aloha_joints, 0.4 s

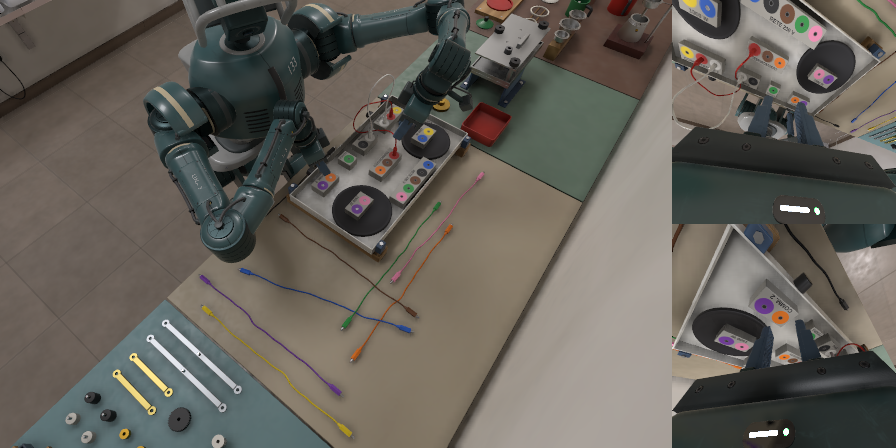R joints 88 18 -81 137 80 -86 53, 254 24 110, 14 29 -95, -91 42 0, 32. L joints 111 40 -87 96 127 -107 -94, 389 151 250, -29 -11 -95, 38 -93 -1, 32. Torso joints 320. Base. Camera 758 -422 924, -37 36 -86, 70 71 0
[1.943, 0.697, -1.522, 1.674, 2.215, -1.863, -1.641, 0.29, 1.537, 0.316, -1.414, 2.388, 1.389, -1.501, 0.929, 0.29, 0.320, 0.000, 0.000, 0.000]

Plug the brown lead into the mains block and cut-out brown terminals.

[1.942, 0.702, -1.522, 1.675, 2.214, -1.864, -1.645, 0.29, 1.538, 0.309, -1.416, 2.382, 1.389, -1.502, 0.930, 0.29, 0.320, -0.004, -0.028, -0.048]
